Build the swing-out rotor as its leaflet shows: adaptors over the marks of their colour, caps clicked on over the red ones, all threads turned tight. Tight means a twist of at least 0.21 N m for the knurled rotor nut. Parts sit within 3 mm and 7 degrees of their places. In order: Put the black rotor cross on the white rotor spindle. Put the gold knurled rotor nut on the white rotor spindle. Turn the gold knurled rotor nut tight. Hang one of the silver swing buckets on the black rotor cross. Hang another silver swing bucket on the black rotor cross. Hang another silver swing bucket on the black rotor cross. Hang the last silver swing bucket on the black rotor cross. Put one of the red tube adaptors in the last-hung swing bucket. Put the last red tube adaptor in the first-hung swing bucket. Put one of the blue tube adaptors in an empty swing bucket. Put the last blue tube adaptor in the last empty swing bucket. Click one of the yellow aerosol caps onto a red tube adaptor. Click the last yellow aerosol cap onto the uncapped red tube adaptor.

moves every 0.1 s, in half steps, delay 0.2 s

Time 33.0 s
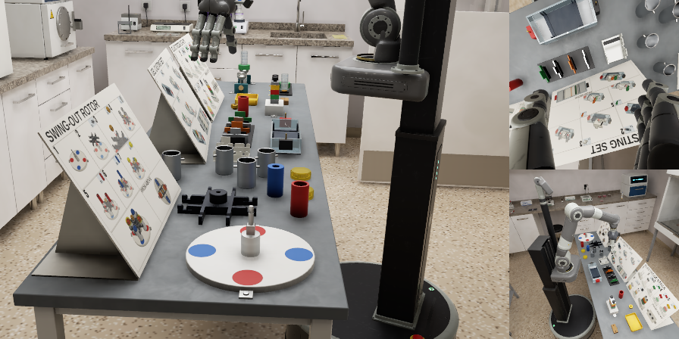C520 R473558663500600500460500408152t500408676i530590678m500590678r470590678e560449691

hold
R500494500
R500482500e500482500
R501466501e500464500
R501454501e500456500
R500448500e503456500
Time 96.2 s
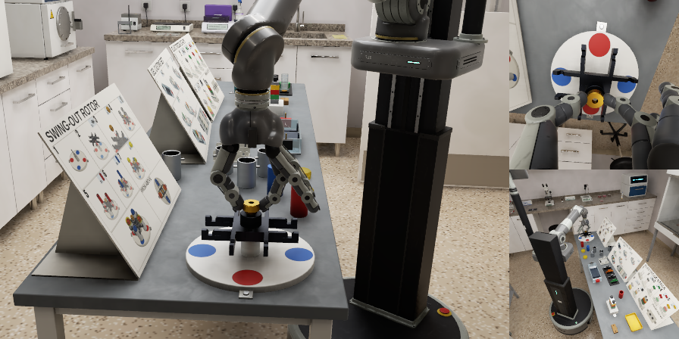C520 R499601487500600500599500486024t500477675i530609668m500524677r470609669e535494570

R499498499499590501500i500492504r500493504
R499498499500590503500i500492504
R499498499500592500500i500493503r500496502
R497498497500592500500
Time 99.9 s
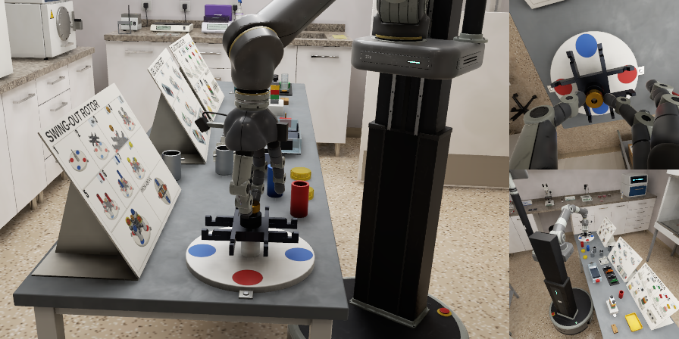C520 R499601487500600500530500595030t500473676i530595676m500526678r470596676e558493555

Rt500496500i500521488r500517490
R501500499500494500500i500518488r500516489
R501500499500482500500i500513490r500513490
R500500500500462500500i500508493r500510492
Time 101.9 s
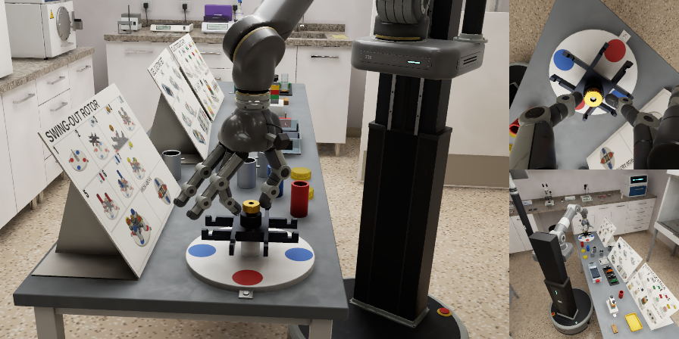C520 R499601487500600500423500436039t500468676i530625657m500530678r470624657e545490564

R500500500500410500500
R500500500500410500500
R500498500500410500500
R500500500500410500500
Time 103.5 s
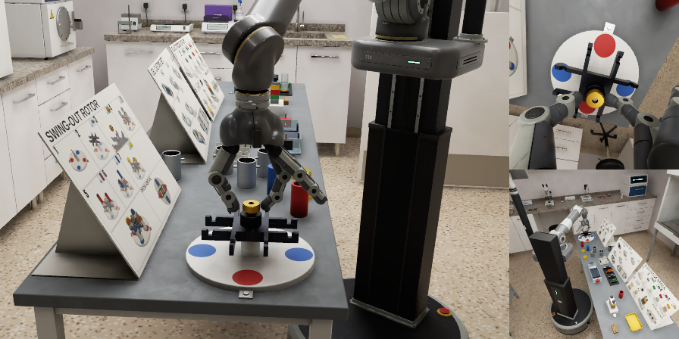C520 R499601487500600500596500529037t500468676i530625657m500529678r470624657e535494571

Rt500504500m500501500
Rt500504500m500501500
Rt500504500
R500500500t500504500
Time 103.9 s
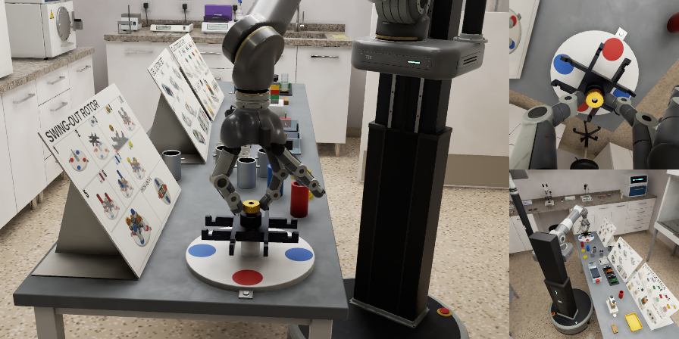C520 R499601487500600500592500539031t500474676i530625657m500528678r470624657e534494571

Rt500504499i500499501m500492498
Rt500515494i500496504m500475491r500495505
R501500501500506500500t500521491i500493506m500466485r500493506
R500500500500518500500t500521491i500491507m500467486r500493506e497502503
R500498500500540500500t500524490i500490507m500464484r500492506
R500498500500564500500t500525489i500494505m500462482r500492506
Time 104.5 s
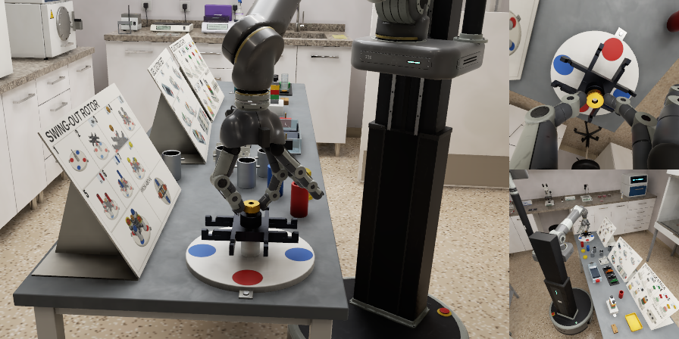C520 R499601487500600500593500536025t500476675i530618663m500525677r470619662e534494571

R500498500500580500500t500528487i500498501m500458479r500492506
R500498500500588500500t500529486m500456477r500492505
R499498499500590500500i500499501
R499498499500592500500i500495503
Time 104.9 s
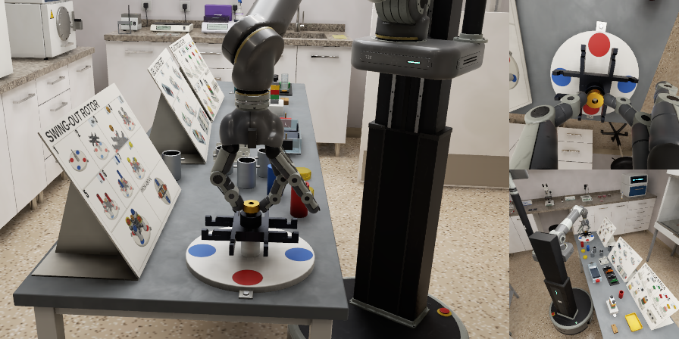C520 R499601487500600500599500485025t500477675i530608670m500525677r470610669e536493570

R499498499500592500500r500495503
R499498499501592501500i500498501r500494503
R499498499501592501500i500498501
R499498499499592501500
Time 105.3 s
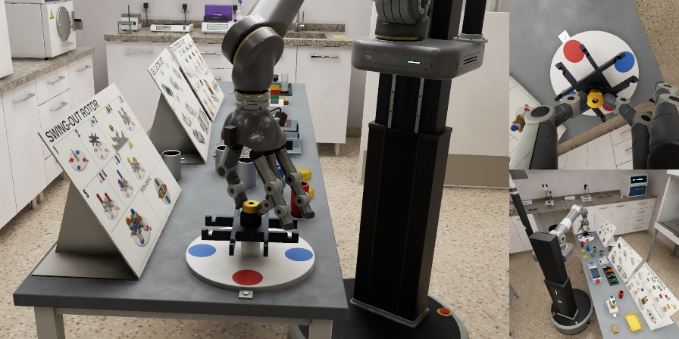C520 R499601487501600500566500424024t500477675i530604673m500525677r470603673e539492568

R499498499499592501500i500497501r500496501
R497498497500590500500e509500495
R496498498500590500500i500497501r500496501
R496498498500592500500i500495502r500498501
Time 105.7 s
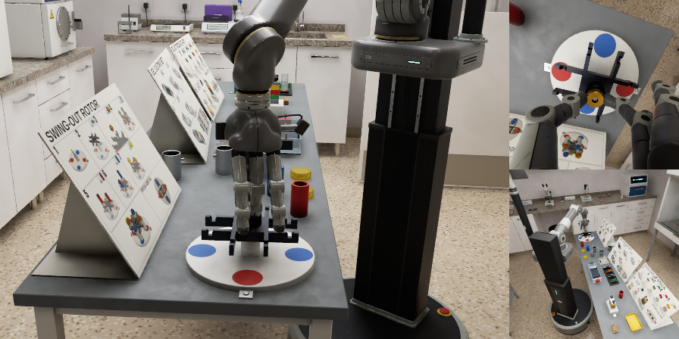C520 R499601487500600500500500400024t500477675i530601674m500524677r470597675e541491566

R496498498501592501500
R496498498501592501500i500496502
R494498500500592500500
R494498500500592500500
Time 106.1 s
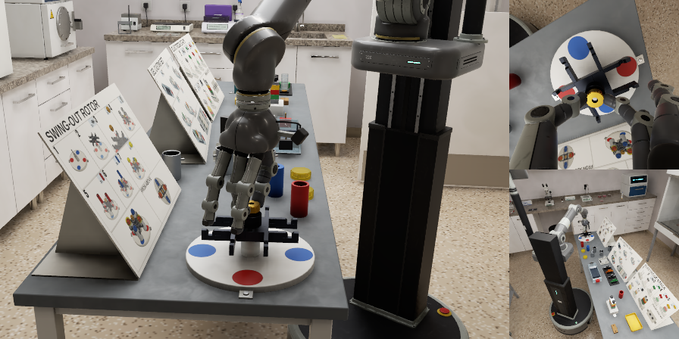C520 R500601487500600500435500424024t500477675i530597675m500524677r470594676e544491564

R494500500500592500500
R494500500501592501500
R494498503501590501500
R494500503500590500500
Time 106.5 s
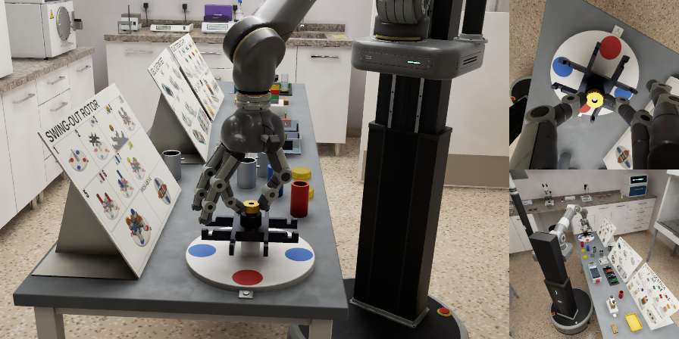C520 R500601486500600500401500485024t500476675i530595676m500524677r470594676e548491562

R494500503500592500500
R494498503500592500500
R494500503501590501500
R496500504501586501500
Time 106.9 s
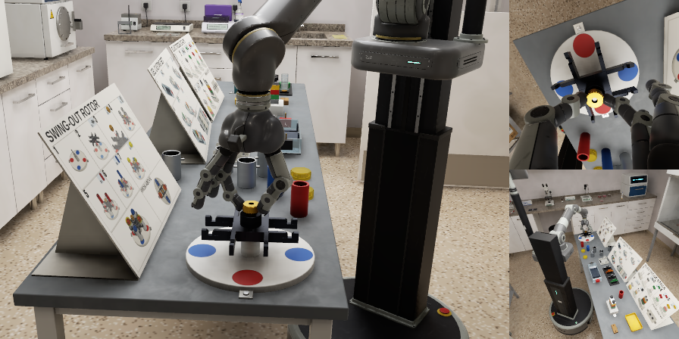C520 R500602486501600500415500553024t500476675i530595676m500524677r470594676e552491559

R496498504500572500500
R496500504500550500500
R496500504500528500500e500498503
hold
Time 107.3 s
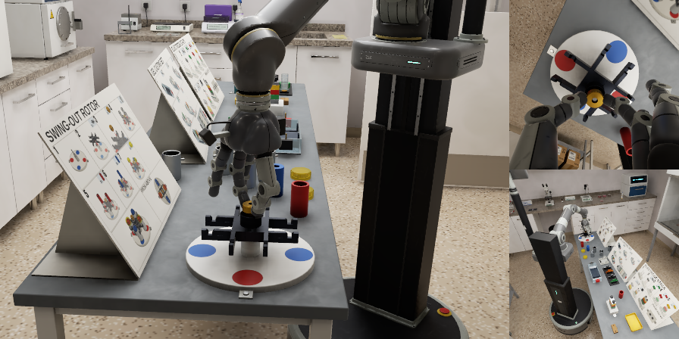C520 R499602486500600500459500591024t500477675i530595676m500524677r470594676e555492558

hold
hold
R497500506500512500500
R497500506500522500500
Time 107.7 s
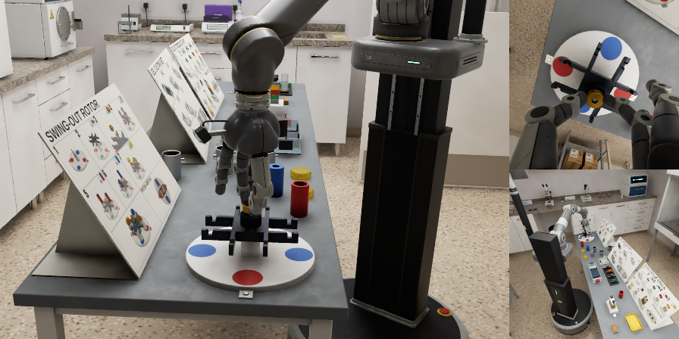C520 R499602486500600500466500594024t500477675i530595676m500524677r470594676e554492558

R497500506501526501500
R497500506501524501500
R497500506500516500500
hold
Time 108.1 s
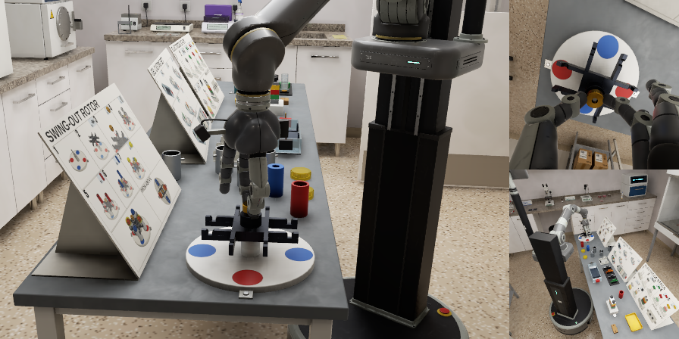C520 R499601486500600500480500598024t500477675i530595676m500524677r470594676e555492557

hold
Rt500523491m500466485
Rt500508497m500488496
Rt500499500m500501500
Rt500498500m500502500
R497500503t500498500m500503500
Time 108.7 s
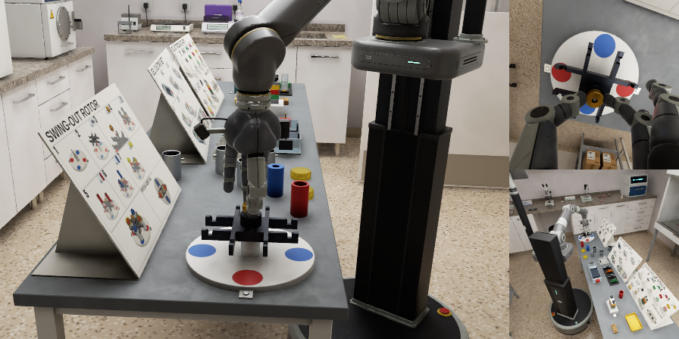C520 R499601486500600500484500599027t500475675i530595676m500525677r470594676e556492557

hold
Rm500501500
Rt500500499
hold
Rt500501499
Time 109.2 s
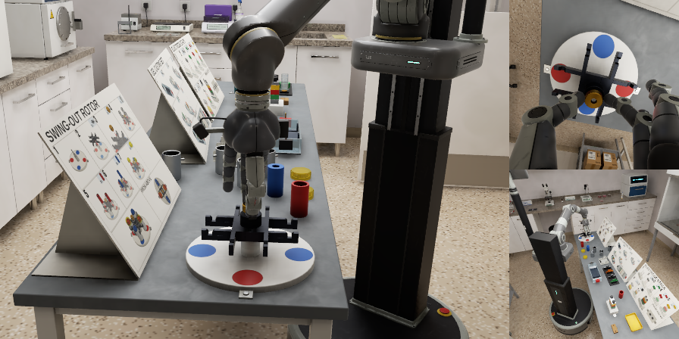C520 R499601487500600500484500599032t500472675i530595676m500527677r470594676e555492557

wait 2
R500492500
R500482503t500496500i500505497m500504500r500506497
R501468516t500487501i500517491m500511501r500518491
R505460531500502500500t500486501i500520489r500520489
R507466554500506500500t500491501i500518488r500518488
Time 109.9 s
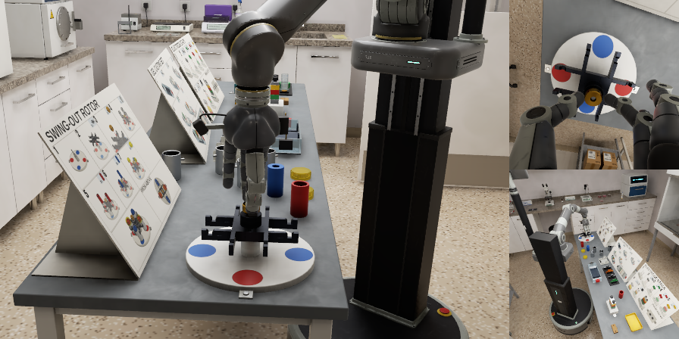C520 R499598488500600500484500599040t500468675i530601673m500531678r470602673e556488558

R507480575501508499500i500511491m500503500r500511491
R508492597501510499500i500505496m500502500r500509492
R507498611501510499500i500505496r500506495
R510498616501510499500i500505496r500504497
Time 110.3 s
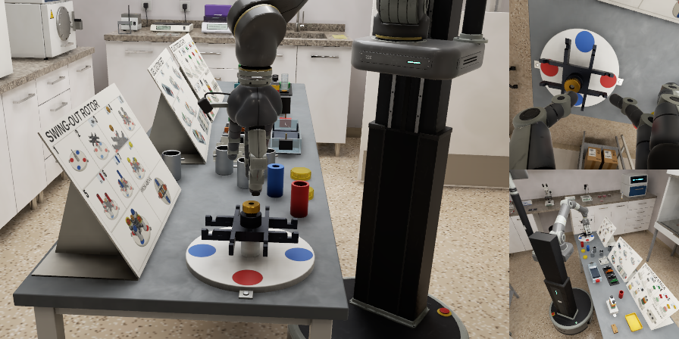C520 R500593504500600500490500600056t500459676i530616664m500538678r470620660e559472564

R510498619501512499500i500505495
R510500619503512500500i500505496e500442550
R510500619503512500500i500505496e498448551
R510500619501512499500e498454548
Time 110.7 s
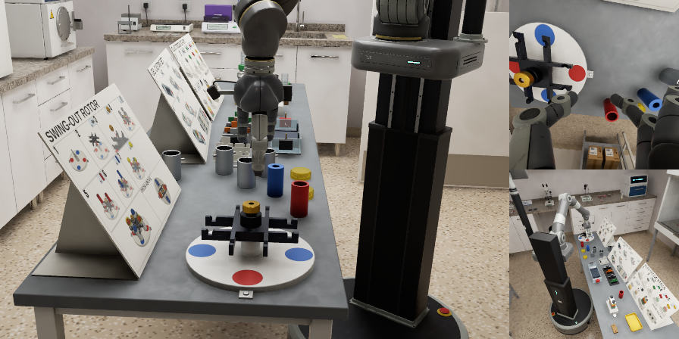C520 R503593530500600499499501600056t500459676i530620661m500539678r470624657e560457575

R511500618501512499500i500503497
R509500618501512499500i500501499
R509500618501512499500
R509498618501512499500r500501499
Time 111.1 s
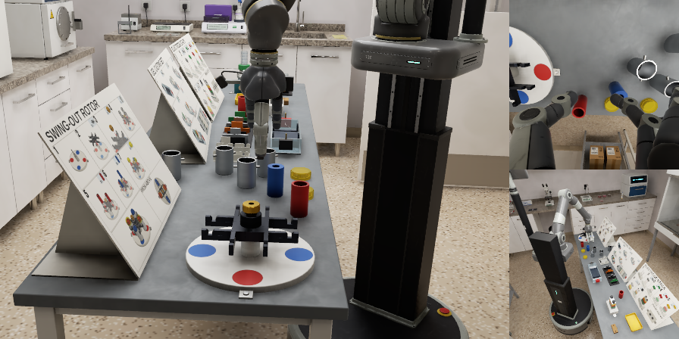C520 R505593556500600499508501600056t500459676i530625657m500539678r470624657e560447586

R510500616503512500500
R512502615503510500500
R512506612501510499500
R506516598501510499500
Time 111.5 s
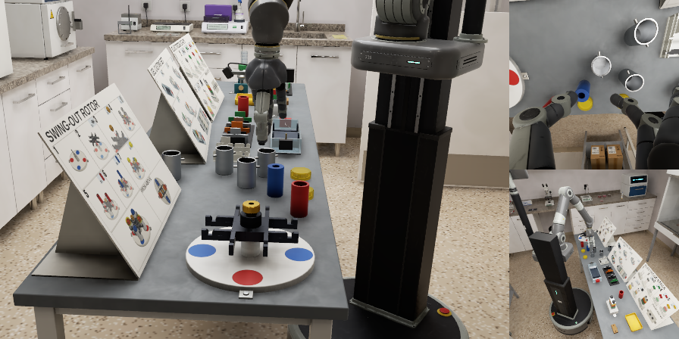C520 R507593582500600500516500599056t500459676i530625657m500539678r470625657e558441598

R504526578500508500500
R505526553501506499500
R505518531
R501508513
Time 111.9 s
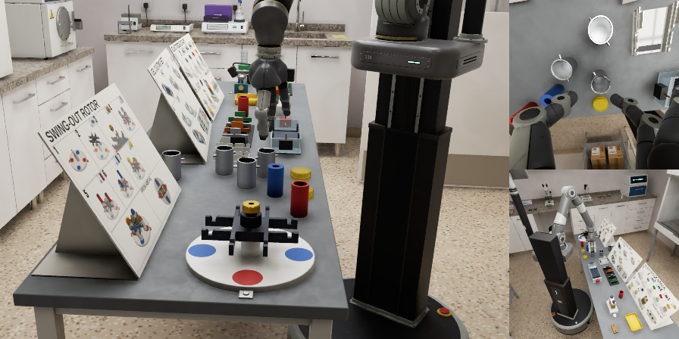C520 R509598599500600499523501597056t500459676i530625657m500539678r470625656e552440605

hold
R500500500
hold
hold
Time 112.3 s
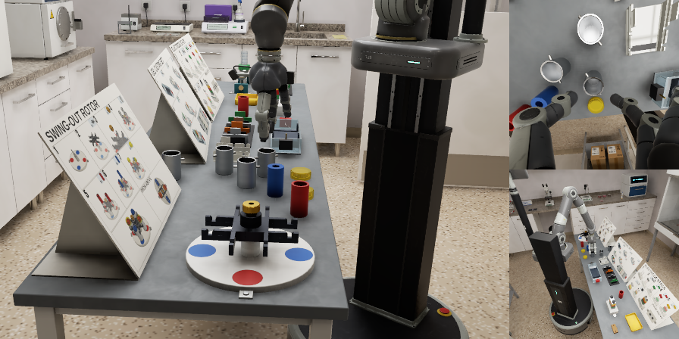C520 R509599601501600500523500597056t500459676i530625657m500539678r470625656e551441605

R500504500
R500510500
R500518500
R500526500
R500534500
